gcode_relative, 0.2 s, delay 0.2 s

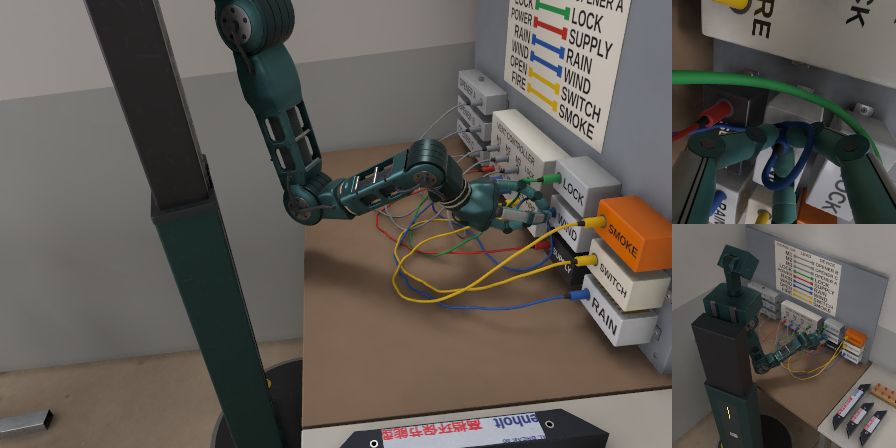R 481 -262 130, 91 -32 -27, 15 -35 92, 9, tips 0 -14 152, 10 6 152, -10 6 152. Base. Camera -55 -872 605, 21 83 -52, 94 -31 -11

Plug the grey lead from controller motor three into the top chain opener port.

G91 G1 X-2.6 Y0.7 Z-0.1 A0.0 B0.0 C0.0 S11.3
M100 (base) 0.3 0.0 0.0
